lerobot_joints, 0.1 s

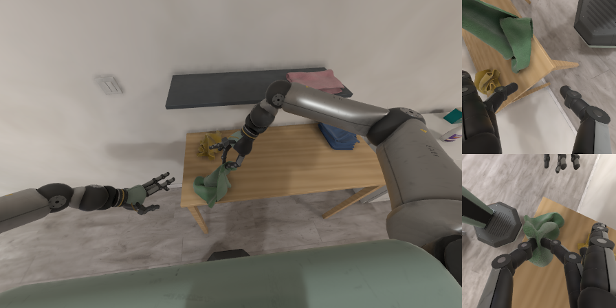R joints 79 38 -80 105 -70 13 128, 475 -26 262, -14 52 -84, 88 46 13, 1, tips 0 -10 146, 23 88 141, 0 9 148, -23 78 145. L joints 83 82 -120 121 -26 1 72, 413 263 133, 26 -54 -80, -61 55 -57, 69, tips 0 44 145, 23 -103 129, 0 -42 146, -23 -103 129. Torso joints 825. Base. Head -6 52. Camera 129 -6 765, 61 -7 -79, -10 -99 0
{"right_j1.pos": 78.8, "right_j2.pos": 38.0, "right_j3.pos": -80.1, "right_j4.pos": 105.0, "right_j5.pos": -69.7, "right_j6.pos": 12.7, "right_j7.pos": 127.5, "right_grip.pos": 1, "right_thumb_x.pos": 0.0, "right_thumb_y.pos": -10.2, "right_thumb_z.pos": 145.9, "right_index_x.pos": 23.0, "right_index_y.pos": 88.0, "right_index_z.pos": 140.7, "right_middle_x.pos": 0.0, "right_middle_y.pos": 8.6, "right_middle_z.pos": 147.7, "right_ring_x.pos": -23.0, "right_ring_y.pos": 77.5, "right_ring_z.pos": 145.1, "left_j1.pos": 83.0, "left_j2.pos": 82.3, "left_j3.pos": -120.2, "left_j4.pos": 121.4, "left_j5.pos": -26.2, "left_j6.pos": 1.3, "left_j7.pos": 72.2, "left_grip.pos": 55, "left_thumb_x.pos": 0.0, "left_thumb_y.pos": 44.5, "left_thumb_z.pos": 144.9, "left_index_x.pos": 23.0, "left_index_y.pos": -102.6, "left_index_z.pos": 129.2, "left_middle_x.pos": 0.0, "left_middle_y.pos": -42.4, "left_middle_z.pos": 146.3, "left_ring_x.pos": -23.0, "left_ring_y.pos": -102.6, "left_ring_z.pos": 129.2, "t1.pos": 825.3, "forward.pos": 0.0, "left.pos": 0.0, "turn_left.pos": 0.0, "pan.pos": -6.0, "tilt.pos": 52.0}

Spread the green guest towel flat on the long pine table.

{"right_j1.pos": 79.4, "right_j2.pos": 39.3, "right_j3.pos": -76.5, "right_j4.pos": 102.8, "right_j5.pos": -70.5, "right_j6.pos": 20.6, "right_j7.pos": 127.9, "right_grip.pos": 0, "right_thumb_x.pos": 0.0, "right_thumb_y.pos": 18.1, "right_thumb_z.pos": 129.2, "right_index_x.pos": 23.0, "right_index_y.pos": 89.1, "right_index_z.pos": 139.7, "right_middle_x.pos": 0.0, "right_middle_y.pos": -32.7, "right_middle_z.pos": 119.2, "right_ring_x.pos": -23.0, "right_ring_y.pos": 77.2, "right_ring_z.pos": 145.2, "left_j1.pos": 83.0, "left_j2.pos": 82.3, "left_j3.pos": -120.2, "left_j4.pos": 121.4, "left_j5.pos": -26.2, "left_j6.pos": 1.3, "left_j7.pos": 72.2, "left_grip.pos": 55, "left_thumb_x.pos": 0.0, "left_thumb_y.pos": 44.9, "left_thumb_z.pos": 144.9, "left_index_x.pos": 23.0, "left_index_y.pos": -102.6, "left_index_z.pos": 129.4, "left_middle_x.pos": 0.0, "left_middle_y.pos": -42.8, "left_middle_z.pos": 146.4, "left_ring_x.pos": -23.0, "left_ring_y.pos": -101.9, "left_ring_z.pos": 129.3, "t1.pos": 825.4, "forward.pos": 0.1, "left.pos": -0.2, "turn_left.pos": 0.0, "pan.pos": -5.9, "tilt.pos": 51.9}
